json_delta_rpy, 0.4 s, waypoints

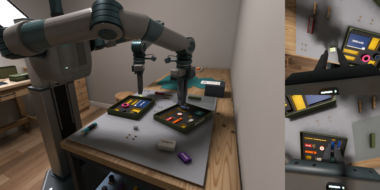R 683 105 885, 0 0 -100, 39 92 0, 13. L 406 206 879, 0 -1 -100, 37 -93 0, 38. Base. Camera 838 -605 1180, -43 84 -34, 89 45 -4

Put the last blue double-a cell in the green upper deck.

{"right": {"position": {"x": 0.8, "y": 1.8, "z": -27.2}, "grip": 0.00}, "left": {"position": {"x": 1.5, "y": -0.2, "z": -18.1}, "rotation": {"roll": 0.4, "pitch": 0.0, "yaw": 0.0}}, "base": {"forward": 0.1, "left": -0.1, "turn_left": 0.0}}
